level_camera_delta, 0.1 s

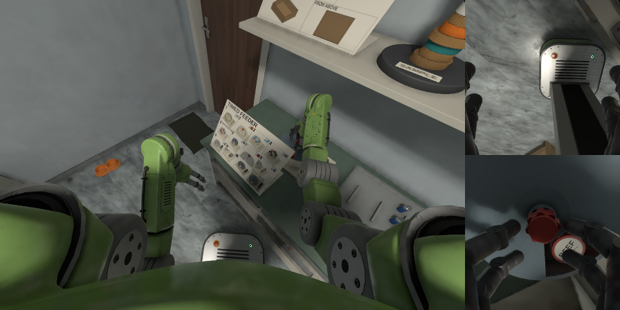R 345 671 499, 0 100 0, 16 0 -99, 42, tips 18 -29 147, 18 29 146, -18 29 147, -18 -29 147. L -195 602 235, 0 100 0, 100 0 -6, 126, tips 18 74 147, 18 -74 147, -18 -74 147, -18 74 147. Base. Camera 782, 0 85 53, 100 0 0

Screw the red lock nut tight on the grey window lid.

R504500492500442500499t500499500i500500500m500500500r500500500 L500500500 B500500500
